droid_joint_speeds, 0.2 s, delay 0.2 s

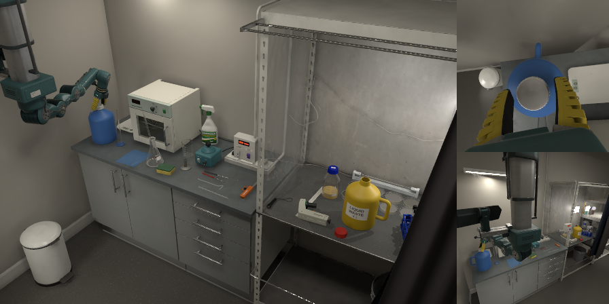R joints 70 75 9 15 22 -94 -76, 244 -574 244, 37 6 -93, 15 -99 0, 74. Torso joints 336. Base. Camera -1813 1051 1369, 47 -72 -51, -84 -54 -1

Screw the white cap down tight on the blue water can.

[0.00, 0.05, -0.08, 0.02, 0.00, 0.01, -0.01, 0.69, 0.000, 0.000, 0.000, 0.00]
